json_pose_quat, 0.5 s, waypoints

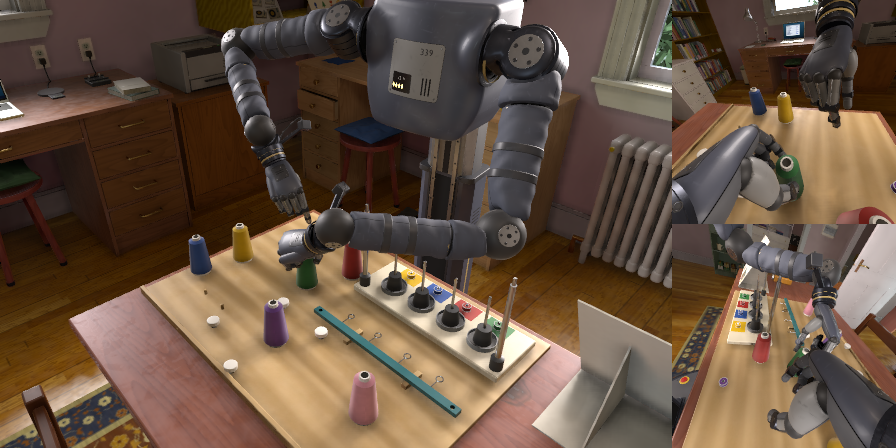R 288 -174 127, -28 18 -94, 56 83 -1, 28, tips 15 17 124, 15 76 125, 6 43 74, -10 41 66, -22 39 60. L 386 -82 89, -45 -20 -87, -39 92 0, 20, tips 15 -23 124, 15 -71 125, 7 -44 72, -10 -40 64, -21 -39 58. Base. Camera 1048 582 746, -65 -56 -52, -65 76 -1
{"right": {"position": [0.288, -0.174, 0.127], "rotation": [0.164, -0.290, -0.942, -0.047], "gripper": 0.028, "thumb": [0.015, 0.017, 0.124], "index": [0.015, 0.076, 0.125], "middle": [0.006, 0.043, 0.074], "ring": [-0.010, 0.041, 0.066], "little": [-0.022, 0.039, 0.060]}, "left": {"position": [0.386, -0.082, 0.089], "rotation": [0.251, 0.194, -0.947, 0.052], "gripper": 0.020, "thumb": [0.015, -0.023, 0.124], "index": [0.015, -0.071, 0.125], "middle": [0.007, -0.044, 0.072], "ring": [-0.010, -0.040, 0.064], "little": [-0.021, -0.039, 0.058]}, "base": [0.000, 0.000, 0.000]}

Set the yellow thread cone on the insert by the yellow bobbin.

{"right": {"position": [0.314, -0.198, 0.129], "rotation": [0.181, -0.293, -0.937, -0.053], "gripper": 0.033, "thumb": [0.015, 0.014, 0.124], "index": [0.015, 0.080, 0.125], "little": [-0.021, 0.039, 0.060]}, "left": {"position": [0.383, -0.068, 0.114], "rotation": [0.254, 0.189, -0.947, 0.054], "gripper": 0.005, "thumb": [0.016, -0.038, 0.121], "index": [0.017, -0.056, 0.122], "middle": [0.007, -0.044, 0.066], "ring": [-0.010, -0.040, 0.059], "little": [-0.021, -0.039, 0.054]}}
